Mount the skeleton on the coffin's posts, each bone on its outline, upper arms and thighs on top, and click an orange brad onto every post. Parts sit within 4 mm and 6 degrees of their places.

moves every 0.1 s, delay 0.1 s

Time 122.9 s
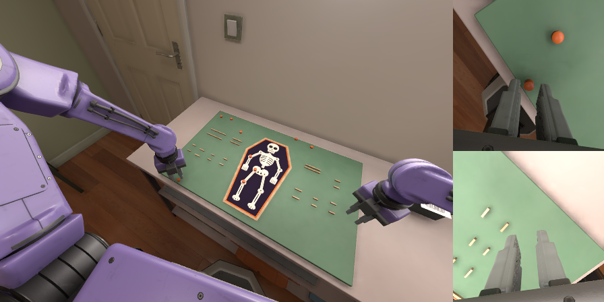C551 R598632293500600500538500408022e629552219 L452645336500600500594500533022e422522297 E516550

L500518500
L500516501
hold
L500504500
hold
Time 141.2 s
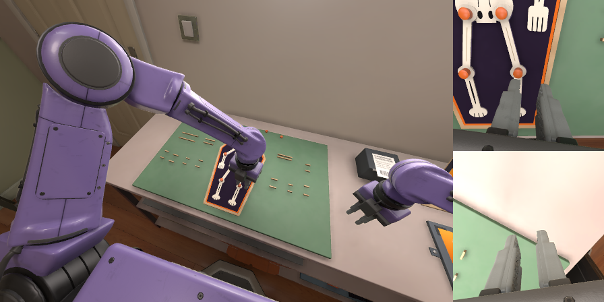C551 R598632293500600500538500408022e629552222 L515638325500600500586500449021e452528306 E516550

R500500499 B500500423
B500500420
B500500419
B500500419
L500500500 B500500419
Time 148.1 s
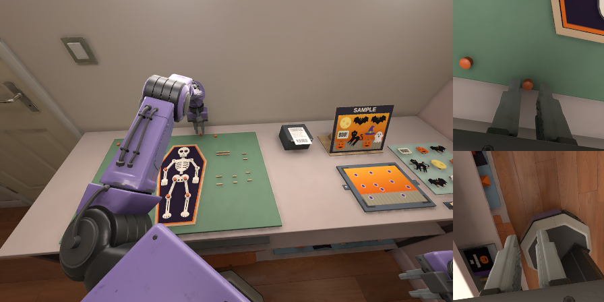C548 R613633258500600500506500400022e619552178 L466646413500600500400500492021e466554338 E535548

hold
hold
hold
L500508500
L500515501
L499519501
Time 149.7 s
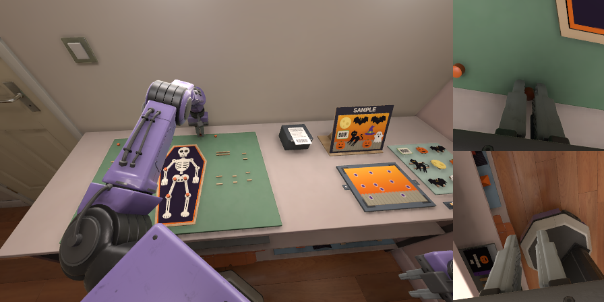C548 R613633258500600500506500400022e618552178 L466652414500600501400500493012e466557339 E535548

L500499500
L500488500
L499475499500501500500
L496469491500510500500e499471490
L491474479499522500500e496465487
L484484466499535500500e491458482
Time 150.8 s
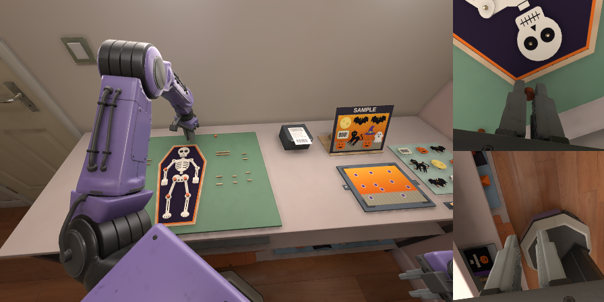C548 R613633258500600500506500400022e618552178 L456642393500600501420500560012e458534329 E535548

L489512475499527500500
L493510485500518500500
L497506493
hold
L500500499
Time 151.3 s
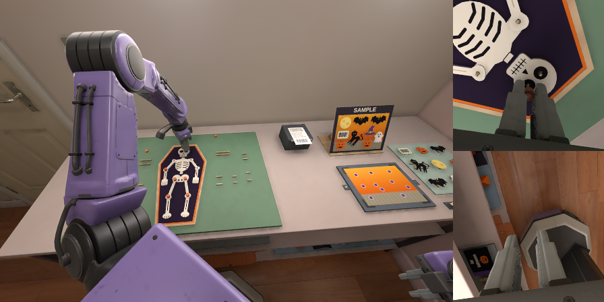C548 R613633258500600500506500400022e619552178 L452646384501600500444500583012e450530326 E535548

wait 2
L499502500500500501500
L499504500
L500506500
L500507500
L500507500
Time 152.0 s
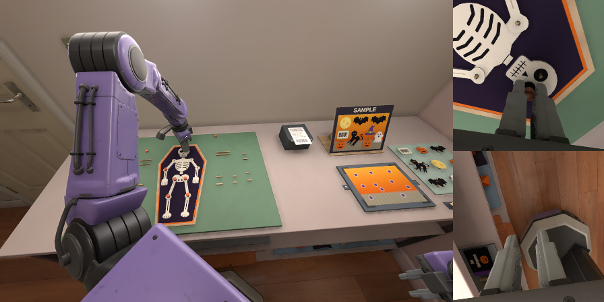C548 R613633258500600500506500400022e618552178 L452647384500600500444500583012e451530327 E535548

L499506500
hold
L500501500
hold
hold
L500500500499500500510
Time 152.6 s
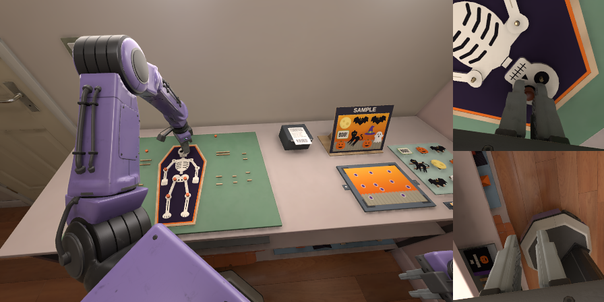C548 R613633258500600500506500400022e618552178 L452649384500600500444500583012e451532327 E535548

hold
hold
hold
L500496500
L500489500
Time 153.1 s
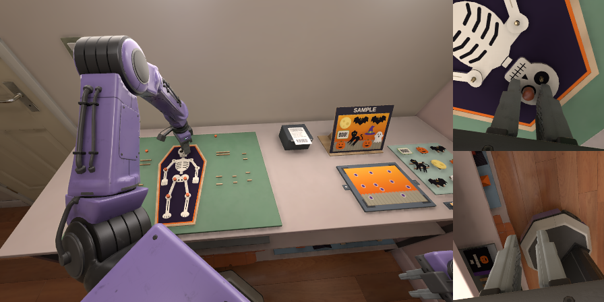C548 R613633258500600500506500400022e618552178 L452649384500600499444500583022e451532328 E535548

L498486503
L493490508
L492497511
L494504508
L498509504
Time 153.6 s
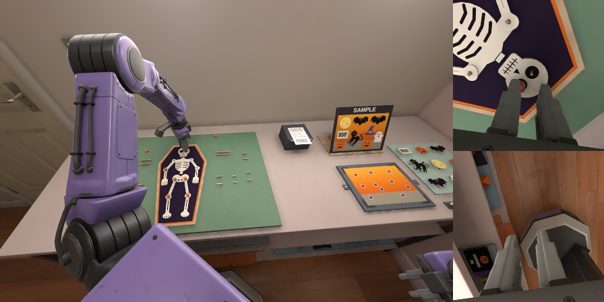C548 R613633258500600500506500400022e618552178 L450645386500600499444500583022e450531327 E535548

L500512500
L500512500
L500516500
L500517500
hold
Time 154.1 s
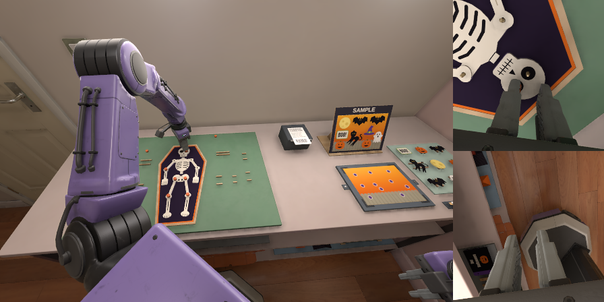C548 R613633258500600500506500400022e618553179 L450647388500600500444500583021e449533330 E535548

hold
L499517500
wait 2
L499504500
L501493501500498501500
L512485509500488501500
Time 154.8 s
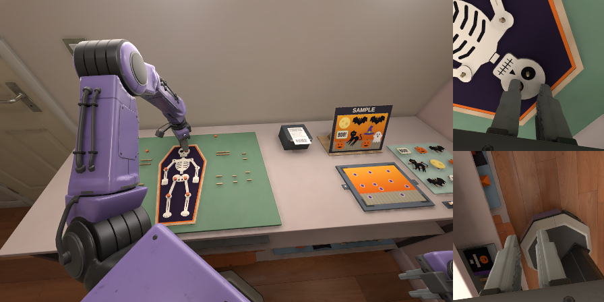C548 R613633258499600500506500400022e618553179 L450647388500600500444501583021e449533330 E535548

L526479518501476501500
L544482528501463500500
L557491537501455500500
L564500543500450500500
L565505544500449500500
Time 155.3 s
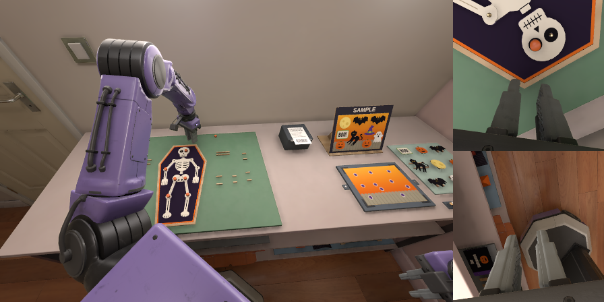C548 R613633258500600500506500400022e618552179 L462641396499600500417500556022e461535330 E535548

L557511538500454500500
L547515530501461499500
L529513518501475499500
hold
hold
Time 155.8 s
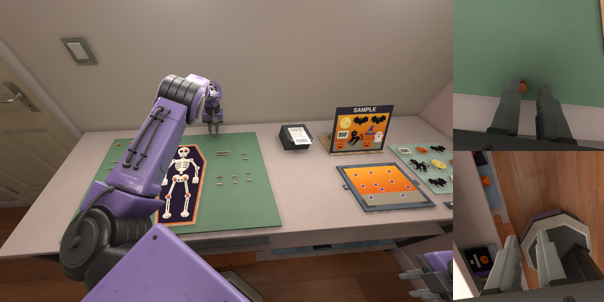C548 R613633258500600500506500400022e618552178 L485645410500600499400500496022e475554336 E535548

hold
hold
L500500500500500500500
hold
L499505500
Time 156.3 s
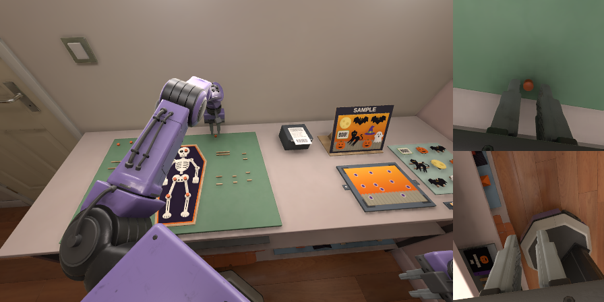C548 R613633258500600500506500400022e618552178 L486646411500600500400500493022e475555336 E535548

L499512501
L499517501
L500517501
L500513500
hold
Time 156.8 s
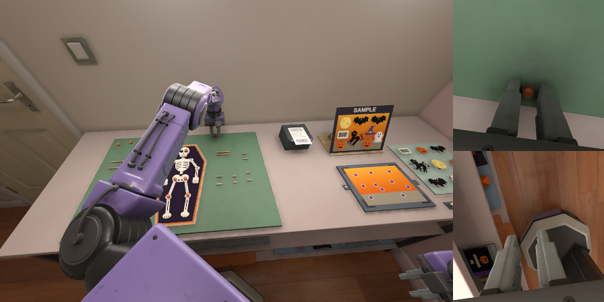C548 R613633258500600500506500400022e618552178 L486651411500600499400500493022e475559337 E535548

hold
hold
hold
L500502500500500500478
hold
hold
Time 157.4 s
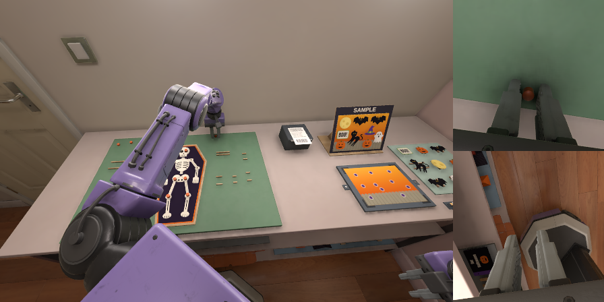C548 R613633258500600500506500400022e618552178 L486652411500600500400500493012e475559337 E535548

hold
L500494500
L500481500
L496471493
L487470479
L476478461e500449478
